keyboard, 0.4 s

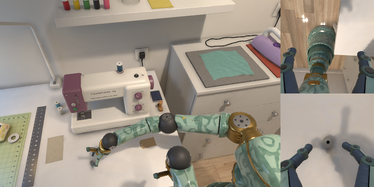R -214 890 404, -54 84 -10, -18 0 98, 42, tips 0 -27 96, 0 26 96. L 109 701 246, 0 100 0, -19 0 98, 83, tips 0 50 96, 0 -49 97. Camera 922, 0 73 68, 100 0 0

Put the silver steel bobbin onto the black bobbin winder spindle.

R> w1
